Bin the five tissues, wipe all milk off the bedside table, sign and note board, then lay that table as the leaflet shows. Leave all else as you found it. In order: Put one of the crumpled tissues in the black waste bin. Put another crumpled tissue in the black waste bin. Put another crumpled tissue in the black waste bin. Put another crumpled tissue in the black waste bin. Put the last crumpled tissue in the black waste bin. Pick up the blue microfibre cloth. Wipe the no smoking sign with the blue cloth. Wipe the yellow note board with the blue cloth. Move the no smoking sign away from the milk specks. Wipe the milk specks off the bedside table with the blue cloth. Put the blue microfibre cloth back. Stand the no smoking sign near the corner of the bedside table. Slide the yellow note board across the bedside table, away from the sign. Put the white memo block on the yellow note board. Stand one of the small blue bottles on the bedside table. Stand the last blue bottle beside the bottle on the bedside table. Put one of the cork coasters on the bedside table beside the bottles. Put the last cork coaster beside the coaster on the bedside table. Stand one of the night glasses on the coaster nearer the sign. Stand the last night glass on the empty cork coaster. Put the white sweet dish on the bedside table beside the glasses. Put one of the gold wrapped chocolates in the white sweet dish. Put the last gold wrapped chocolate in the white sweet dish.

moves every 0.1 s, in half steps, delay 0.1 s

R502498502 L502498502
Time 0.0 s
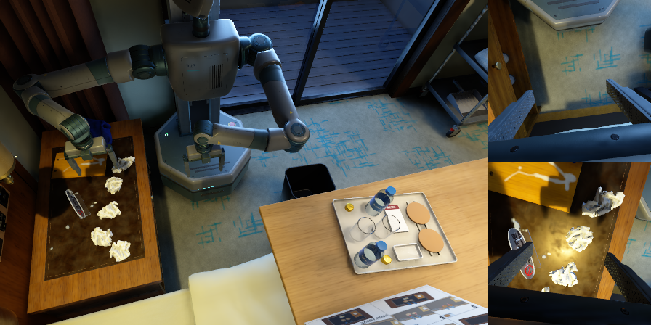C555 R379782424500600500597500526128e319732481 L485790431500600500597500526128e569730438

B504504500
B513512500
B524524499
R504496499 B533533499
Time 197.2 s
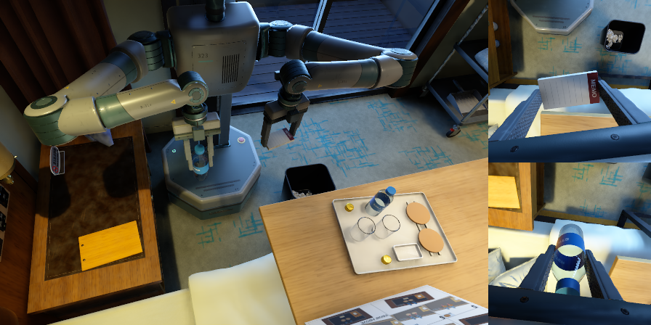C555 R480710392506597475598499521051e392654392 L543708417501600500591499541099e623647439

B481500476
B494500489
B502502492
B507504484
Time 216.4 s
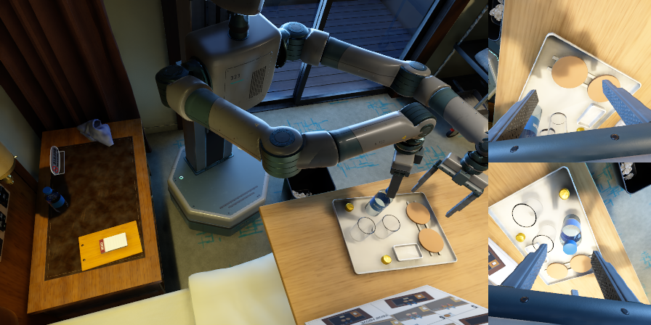C555 R635705372523597489542500591079e537653363 L678727370482597482570500429111e659673461

R511596496 L495562493
R513604498 L493566493
R511596498 L495560495
R509580497 L494550497
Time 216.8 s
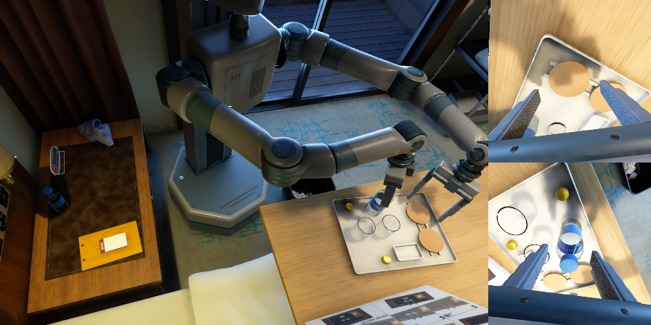C555 R637722371523597489542500591076e538663362 L678738368481597482570500429106e659679460

R504564499 L492540497
R502544498 L492530497
R500524500 L494516497
hold
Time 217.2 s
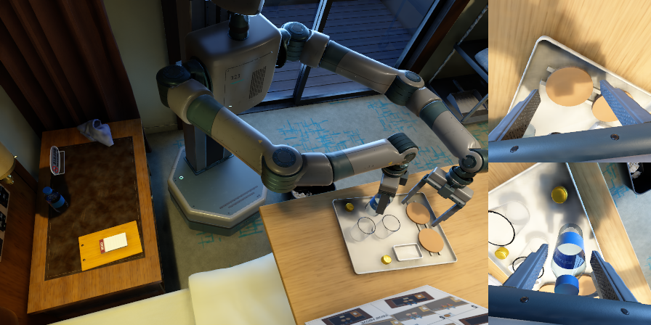C555 R638731371523597489542500591076e539669362 L677744368481597482570500429106e658682460

hold
R498498500500500498469 L497498504500500500470
hold
L498498502
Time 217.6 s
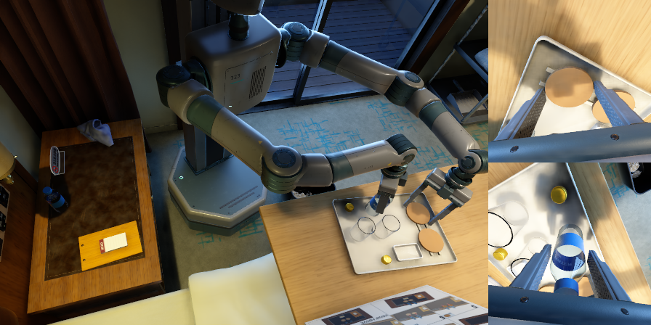C555 R639732371524597489542500591051e539669361 L677745368481596481570500429082e658682460

hold
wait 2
R496470499500500500500
R496442499 L496494501
R498404500 L496474501
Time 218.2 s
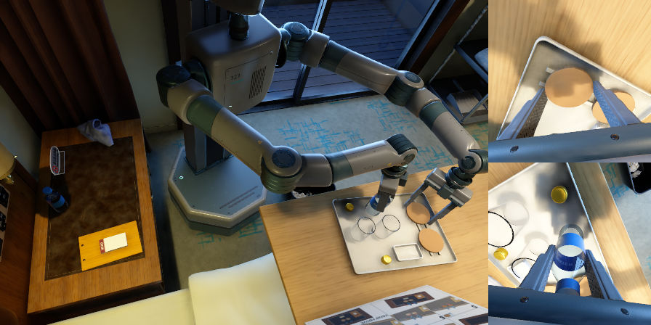C555 R639730371524597489542500591050e539669362 L677745368481596481570500429082e658682460

R491384503500502500500 L493448503
R473378501500508500500 L476428508500494498500
R445390498500514500500 L452422518502488498500
R410428494502522500500 L421440531502480498500
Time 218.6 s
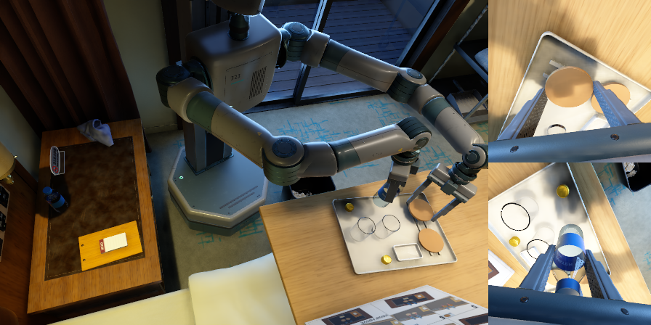C555 R635710371523597488546500589050e537657361 L674735369483597481573500431082e660678463

R379462493502530500500e423476440 L398462539502476500500
R359490491502534502500e407486431 L382480546500472502500e522506569
R353502492500536502500e404490434 L378488547500470502500e519504562
R351506492500538502500e407494439 L378486549500468502500
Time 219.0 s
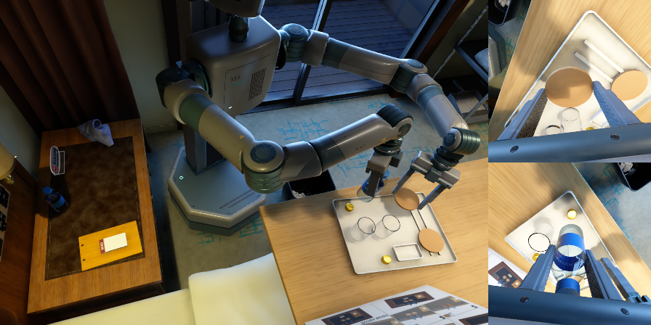C555 R614705370521596484561500579050e521653351 L656730376487597479583499444082e664678475

R351508494502538502500e407498443 L375488551502470502500
R351510492502538502500e407498449 L376488549502470502500
R351508492502538502500e405498453 L376488549502470502500
R351508492502538502500e404498459 L376490547500468502500
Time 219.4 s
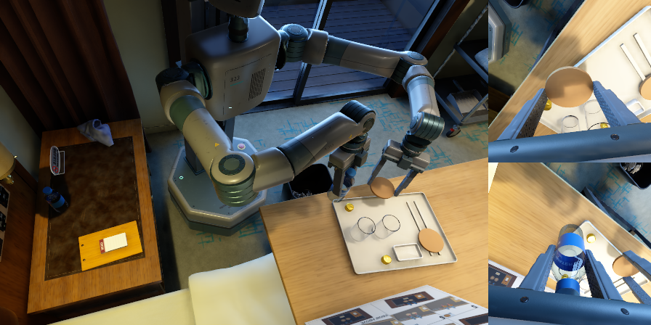C555 R589707369517596480577500563050e504652342 L636728385491597477592499460082e666676481

R351508494502538502500e403498463 L376488549500468502500
R351508494502538502500 L378490549500470502500
R351508494500538502500 L378488549502470502500
R353508494500536502500 L380490546502470502500
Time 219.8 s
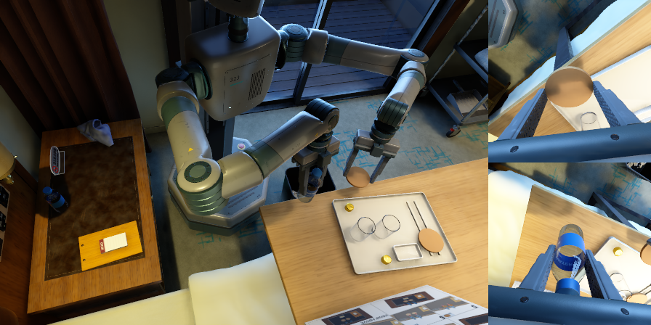C555 R564708369512597477589500545050e487651336 L615727394495597475597499478082e666674480

R361508494500534502500 L387488543502472502500
R383506496502530502500 L406490536502478502500
R411506498502524502500 L430492528502484500500
R447502501 L460496517500490500500
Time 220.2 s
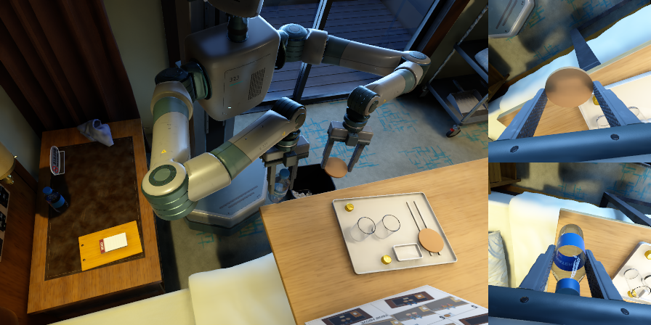C555 R544710368507597475596500528050e472651334 L599725401499597475600499492082e664671473

L480498509
R494498501500502500500
hold
hold
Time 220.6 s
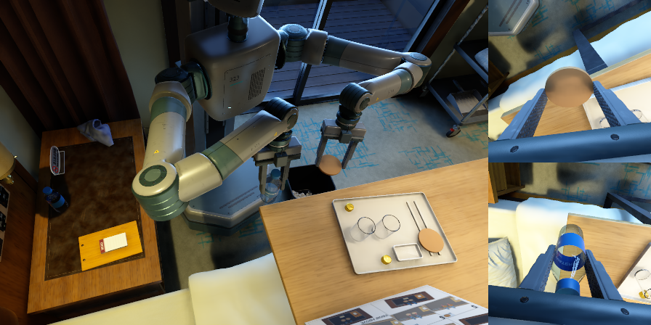C555 R541710368506597475597500525050e470651334 L597725402499597474600500494082e663671471

hold
hold
R499498504 L500498502
L502500502
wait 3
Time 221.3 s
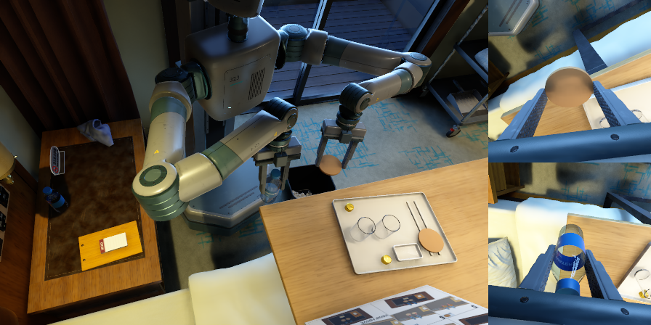C555 R541710368506597475597500525050e470652334 L597725402499597474600500494082e663671472

hold
B498500497
B492500486
B483500470
B474500455
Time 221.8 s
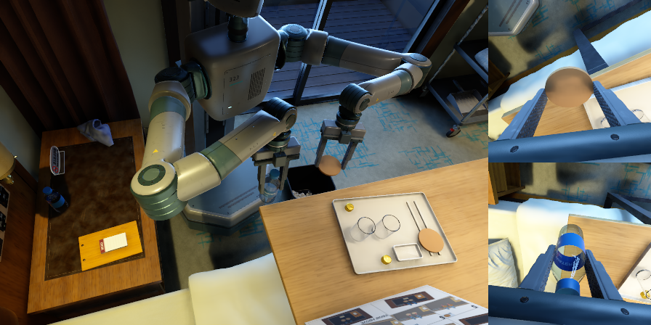C555 R537710369505597475597501522050e462651338 L594726401498597475600500491082e661671468

B467501443
B462501434
B459501429
B458501427
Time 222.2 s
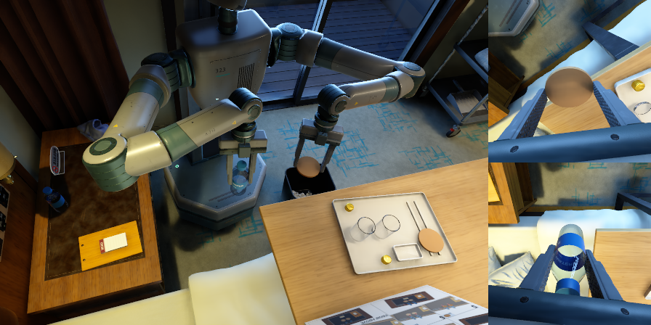C555 R512710376502597474600500508050e436651354 L573725399494597475597500477082e651671456

B459502429
B463502435
B469501445
R504498501 B476500457
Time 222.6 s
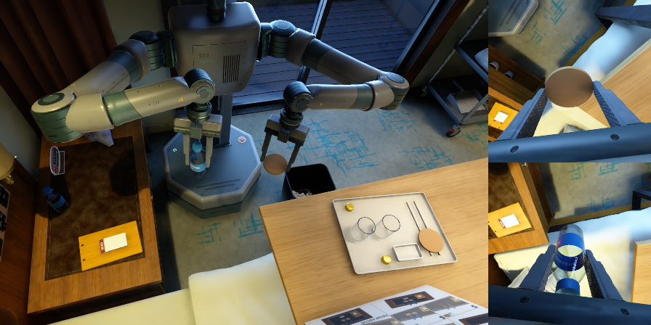C555 R477710393496597475599500485050e396652392 L542725402489597477590499455082e629671438

B484500471
B493500486
B500501493
B505503488
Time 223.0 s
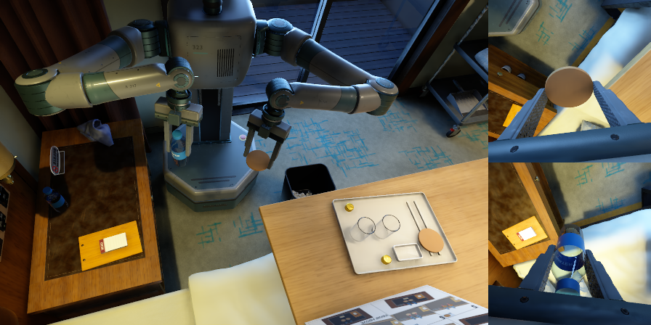C555 R467710400495597475598500478050e388652401 L533725404488597478586499449082e624671435

B507505478
B510508467
B512510458
B515511449
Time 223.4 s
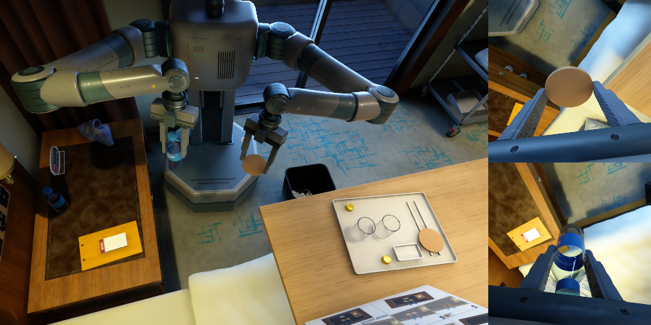C555 R463710398493597476596500472050e384652405 L528725399486597479583500444082e621671425

B518513442
B521514435
B522516429
B523516425
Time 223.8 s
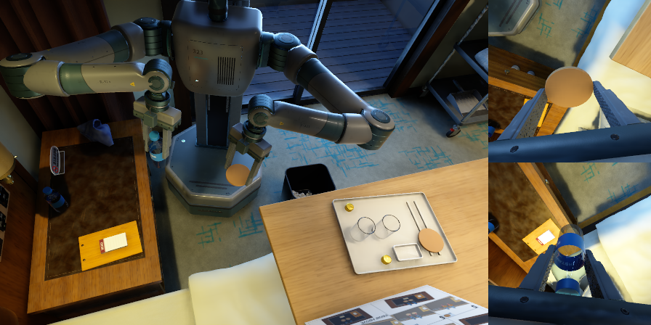C555 R446710397488597477589500454050e369652421 L511725385482597482570500429082e604671389

B524517421
B526517419
B526518417
B526518417
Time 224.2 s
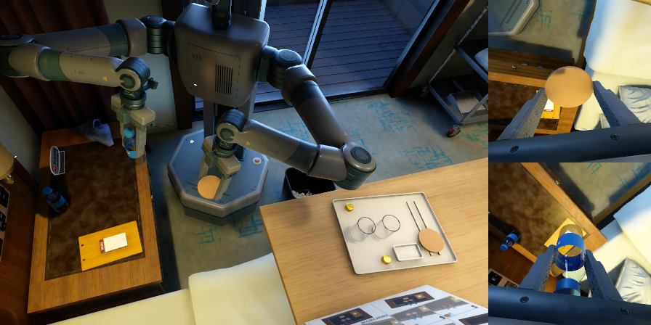C555 R427710401483597481576500435050e356652442 L486725374478597486552500415082e577671355

B525518419
B524517422
B523516426
B521515431
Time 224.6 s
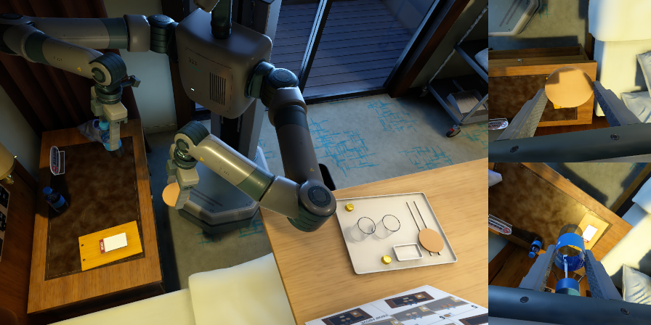C555 R408710408479597485558500419050e350652465 L460725368476597492530500405082e544671329

B519514437
B517512444
B515510452
B512509461
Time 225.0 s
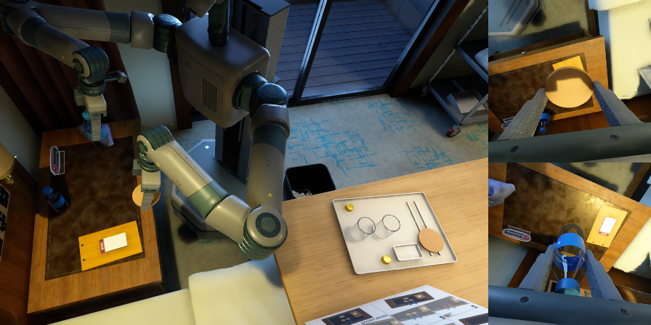C555 R396710417477597489543500410050e348652482 L439725368475597496513500401082e517671315

B509507470
B506505480
B503502490
hold
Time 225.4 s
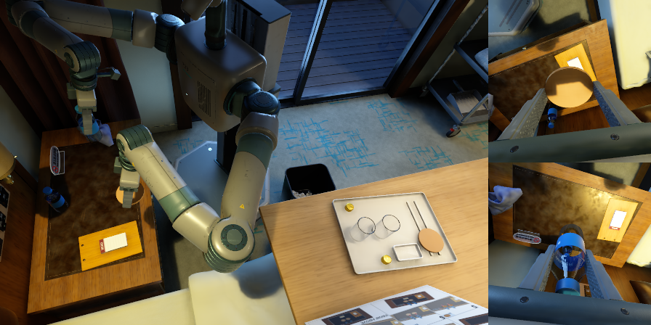C555 R391710421476597491536500407050e348652488 L431725369475597498505500400082e507671311

hold
hold
hold
R480514500500504500500
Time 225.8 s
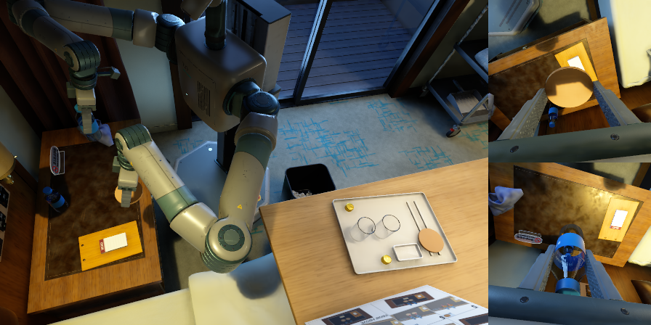C555 R390710422476597491535500406050e348652489 L430725370474597498505499400082e506671311

R457534501500508500500
R425560501500512500500
R400580501500516500500
R384592500500518500500
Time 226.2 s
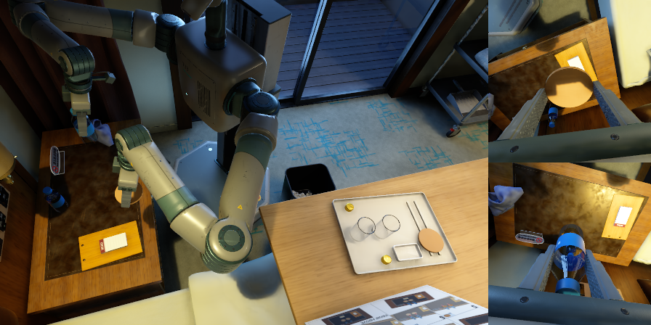C555 R382717422476597493531500405050e346659495 L430725370474597498505500400082e506671311

R376600500498520502500
R372602500498520502500
R370604499498522502500e492566545
R370604499500522502500e498560532
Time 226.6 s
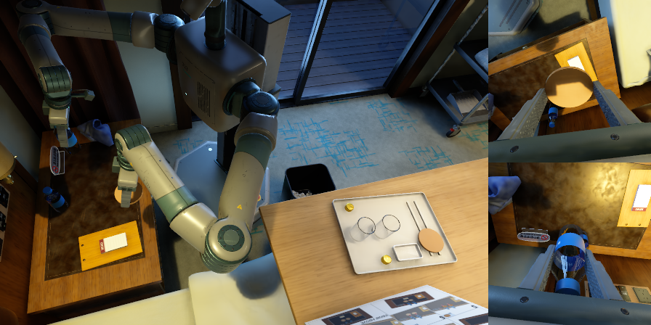C555 R361735422476597495519500402050e344672504 L430725370474597498505500400082e506671311

R372604500500522502500e498552522
R378608501500520502500e500554510
R389608499500518502500
R417612499500514502500
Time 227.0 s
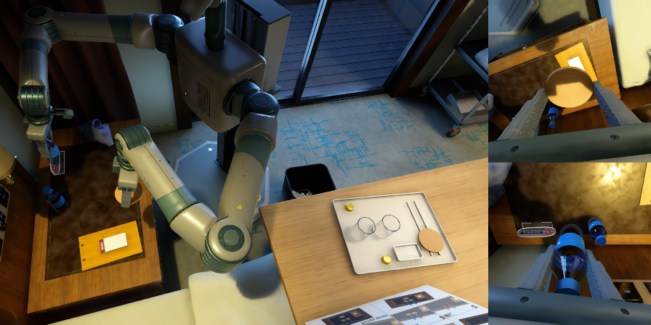C555 R339754422475597499507501400050e344681507 L430725370474597498505500400082e506671311

R445616500
R474620499497504504500
R490622498e509562485
R500624498e510560477
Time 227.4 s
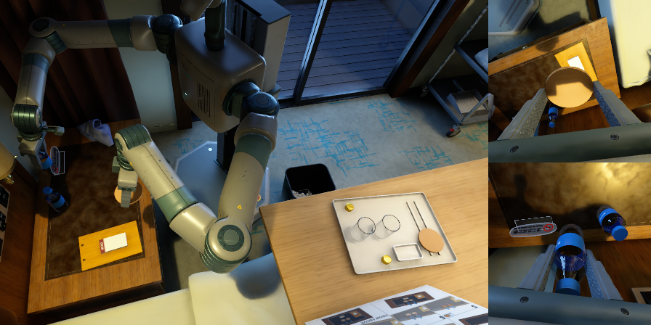C555 R329774423475597500501500400050e345692506 L430725370474597498505500400082e506671311

R502618498
R504604501
R504584499
R504562501
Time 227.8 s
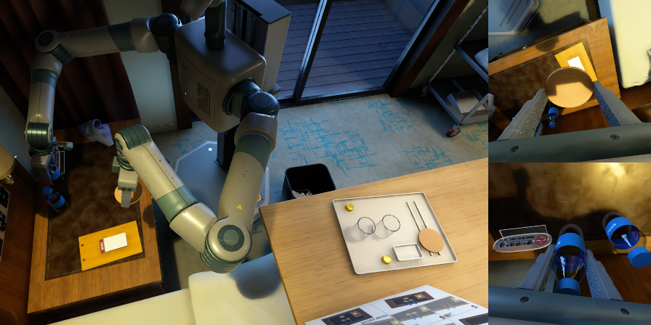C555 R329795423474597500501500400050e347702503 L430725370474597498505500400082e506671311

R502548500500500500524
R502528500
hold
hold
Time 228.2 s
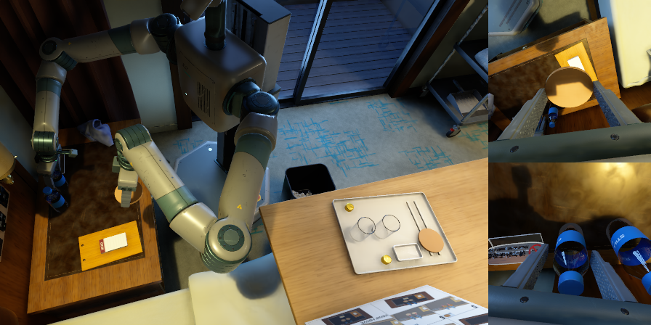C555 R329803423474597500501500400074e348706502 L430725370474597498505500400082e506671311

hold
hold
hold
hold
